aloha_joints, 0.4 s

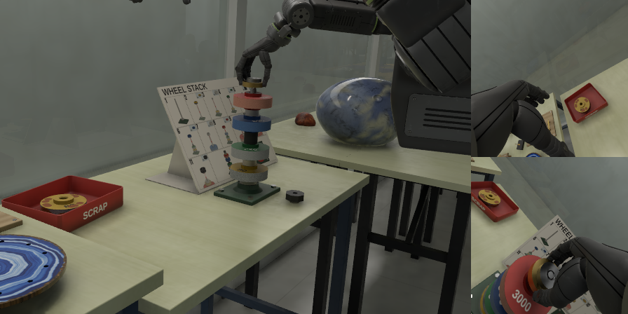R joints -43 92 49 117 73 -63 36, 475 -395 1040, 0 0 -100, 100 -4 0, 46, tips 12 13 104, 18 71 106, 3 71 106, -11 63 101, -23 66 92. L joints 136 2 -117 73 -72 68 -115, 566 -53 1225, 0 0 -100, -100 0 0, 81, tips 13 10 103, 18 -89 104, 3 -90 105, -11 -90 102, -24 -88 86. Torso joints 727. Base. Camera 114 876 1207, 29 -92 -27, -95 -31 5
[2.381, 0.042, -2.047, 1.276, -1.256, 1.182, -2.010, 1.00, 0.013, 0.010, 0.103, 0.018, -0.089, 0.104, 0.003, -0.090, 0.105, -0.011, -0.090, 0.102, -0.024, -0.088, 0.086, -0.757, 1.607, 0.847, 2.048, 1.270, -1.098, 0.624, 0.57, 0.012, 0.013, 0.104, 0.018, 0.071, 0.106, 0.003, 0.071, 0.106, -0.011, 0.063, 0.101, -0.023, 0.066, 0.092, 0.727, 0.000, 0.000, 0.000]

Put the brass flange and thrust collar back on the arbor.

[2.380, 0.042, -2.048, 1.275, -1.256, 1.182, -2.011, 1.00, 0.013, 0.010, 0.103, 0.018, -0.089, 0.104, 0.003, -0.090, 0.105, -0.011, -0.090, 0.102, -0.024, -0.088, 0.086, -0.780, 1.600, 0.816, 2.053, 1.233, -1.055, 0.640, 0.38, 0.013, 0.043, 0.096, 0.017, 0.055, 0.104, 0.004, 0.056, 0.102, -0.010, 0.062, 0.101, -0.023, 0.066, 0.092, 0.727, 0.000, 0.000, 0.000]
